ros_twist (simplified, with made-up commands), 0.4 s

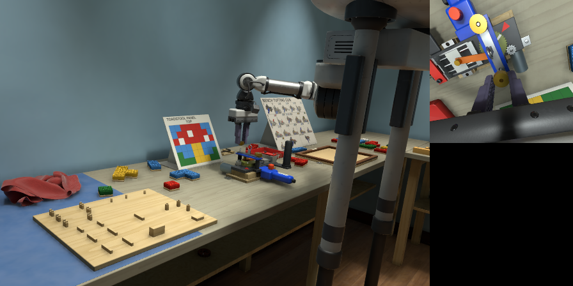R 645 -71 136, 0 0 -100, 10 100 0, 24. Base. Camera -254 925 397, 71 -68 -20, -68 -73 7

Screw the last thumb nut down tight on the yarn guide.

twist: {linear: {x: -0.003, y: 0.001, z: -0.042}, angular: {x: 0.00, y: 0.00, z: 0.00}}
gripper: {position: 0.000}
cmd_vel: {linear: {x: 0.000, y: 0.000}, angular: {z: 0.000}}
